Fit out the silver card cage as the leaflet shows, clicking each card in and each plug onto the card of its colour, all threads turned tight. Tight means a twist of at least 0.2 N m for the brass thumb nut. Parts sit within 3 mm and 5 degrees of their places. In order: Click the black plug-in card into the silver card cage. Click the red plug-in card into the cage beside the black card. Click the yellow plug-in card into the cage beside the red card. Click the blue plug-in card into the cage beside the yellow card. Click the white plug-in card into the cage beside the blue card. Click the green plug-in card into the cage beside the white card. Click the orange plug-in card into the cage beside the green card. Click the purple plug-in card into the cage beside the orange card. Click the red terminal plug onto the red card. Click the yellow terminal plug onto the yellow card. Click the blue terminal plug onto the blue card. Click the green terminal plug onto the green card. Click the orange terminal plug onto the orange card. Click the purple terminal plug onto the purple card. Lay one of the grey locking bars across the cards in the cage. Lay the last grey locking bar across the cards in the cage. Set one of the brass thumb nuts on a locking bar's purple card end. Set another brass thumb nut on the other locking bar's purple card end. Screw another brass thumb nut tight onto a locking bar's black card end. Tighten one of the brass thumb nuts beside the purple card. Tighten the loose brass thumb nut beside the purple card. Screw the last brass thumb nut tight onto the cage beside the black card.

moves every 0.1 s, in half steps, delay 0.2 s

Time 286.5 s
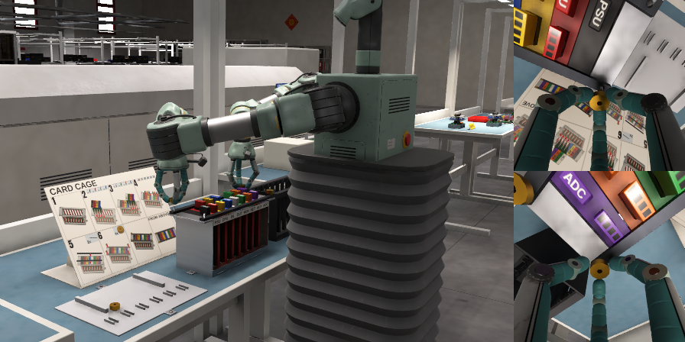C511 R493604717500600500404500527030t500477647i520512646m480511647e555520742 L445600648501600500537500407020t500518646i515492646m484492646e455545578

L505510497
L502510499
L502508499500502500500
L502508499500506500500
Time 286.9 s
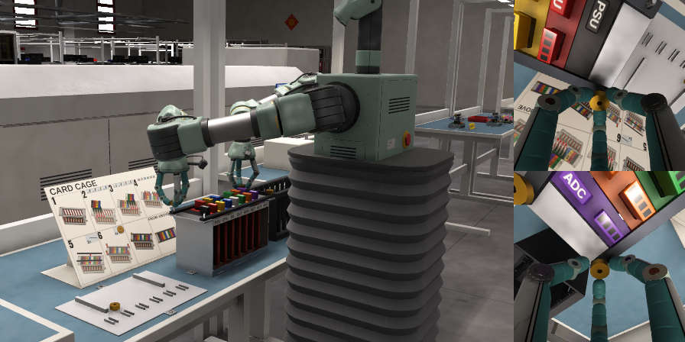C511 R493604717500600500404500527030t500477647i520512646m480511647e555520742 L446603648501600498537498407020t500518646i515492646m484492646e455546579

L502508499500518500500
L502506499500552500500
L502504499500582500500
L502502499500570500500i488507494m516507492
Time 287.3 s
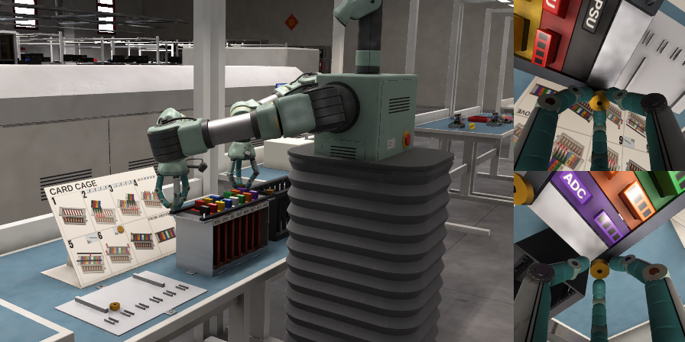C511 R493604717500600500404500527030t500477647i520512646m480511647e555520742 L446605648501600498529498404020t500518646i515491646m484492646e455546579

hold
hold
hold
R501498498500502500500t500504500i497498500m504498500 L502500499500512500500t500488495i486508493m518508491
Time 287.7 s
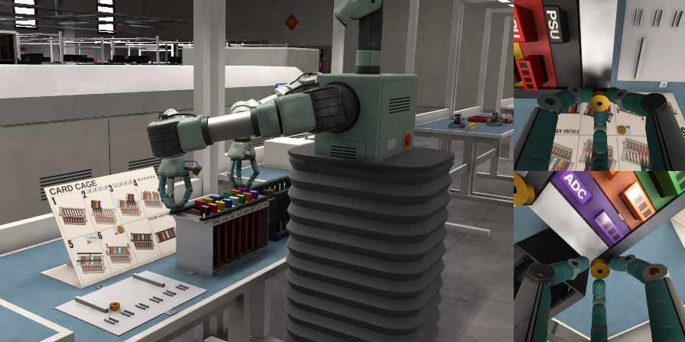C511 R493604717500600500404500527030t500477647i520512646m480511647e555520742 L446605648501600498494498400020t500518646i515491646m484492646e455544579

R501498498499506502500t500505500m505498500 L502498499500530500500t500486494i484509492m519509490
R502498499499512502500t500505500m505498500 L502498501498566499500t500486493m519509489
R502498499500524500500t500501500i497498501m505497500 L502498501498600499500i484510491
R502498499500562500500i497498501m502498500 L502498501500622500500m519509489
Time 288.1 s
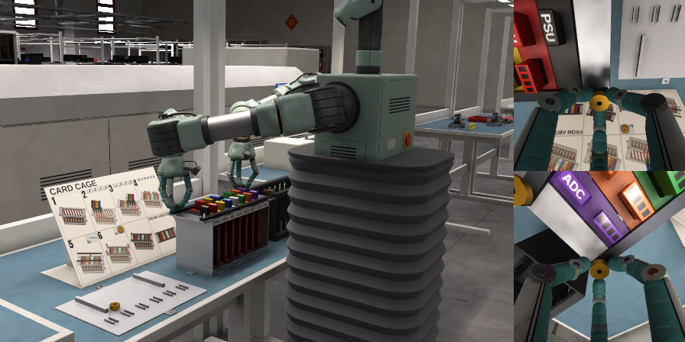C511 R492604717500600500405500530023t500480647i517510646m483510647e555521742 L446605648500600498476498403019t500518646i515491646m484491646e454543579

R502498499500602500500t500502499i499500500 L502498501500630500500
R502498499500626500500t500508497i493497496m508495495 L502498501500632500500
R504498501500634500500t500513494i485493491m515490490 L504498501500632500500
R502498499500636500500t500516492i482490489m520486487 L504498499500630500500i482507491m517511490
